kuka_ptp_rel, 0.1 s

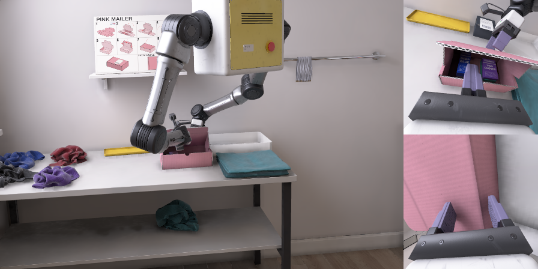R joints 41 24 -61 51 99 -80 -40, 492 -160 91, -39 62 -68, 60 -39 -70, 65. L joints 5 23 -59 101 -48 -29 72, 398 3 137, 81 -50 -32, -51 -86 4, 0. Torso joints 555. Base. Camera -1221 1207 591, 75 -63 -21, -64 -76 -3

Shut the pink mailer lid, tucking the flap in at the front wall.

R: PTP_REL {A1 0.55, A2 0.04, A3 -1.30, A4 -0.47, A5 1.08, A6 0.52, A7 -0.37}
R: GRIP(65.0)
L: PTP_REL {A1 0.74, A2 -0.89, A3 -2.43, A4 2.30, A5 3.95, A6 -4.95, A7 -3.98}
SET_torso({t1 1.1})
